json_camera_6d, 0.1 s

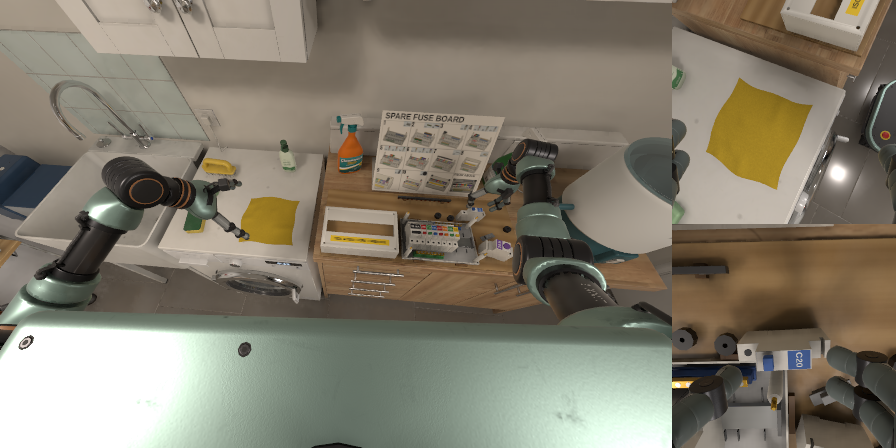R 507 -65 781, 0 48 88, 100 5 -3, 57, tips 0 -38 146, 12 37 147, -12 37 147. L -259 -39 598, 33 13 93, 29 93 -24, 126, tips 0 75 145, 12 -74 147, -12 -74 147. Base. Camera 760, 0 -49 -87
{"right": {"position": [0.507, -0.065, 0.781], "rotation": [0.060, -0.875, 0.480, 0.998, 0.054, -0.027], "gripper": 0.057, "thumb": [0.000, -0.038, 0.146], "index": [0.012, 0.037, 0.147], "middle": [-0.012, 0.037, 0.147]}, "left": {"position": [-0.259, -0.039, 0.598], "rotation": [0.897, -0.350, -0.270, 0.291, 0.927, -0.235], "gripper": 0.126, "thumb": [0.000, 0.075, 0.145], "index": [0.012, -0.074, 0.147], "middle": [-0.012, -0.074, 0.147]}, "base": [0.000, 0.000, 0.000]}

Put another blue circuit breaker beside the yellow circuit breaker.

{"right": {"position": [0.508, -0.052, 0.803], "rotation": [0.069, -0.874, 0.481, 0.998, 0.062, -0.031], "gripper": 0.058, "thumb": [0.000, -0.038, 0.146], "index": [0.012, 0.038, 0.147], "middle": [-0.012, 0.037, 0.147]}, "left": {"position": [-0.259, -0.039, 0.598], "rotation": [0.897, -0.350, -0.270, 0.291, 0.927, -0.235], "gripper": 0.126, "thumb": [0.000, 0.075, 0.145], "index": [0.012, -0.074, 0.147], "middle": [-0.012, -0.074, 0.147]}, "base": [0.000, 0.000, 0.000]}
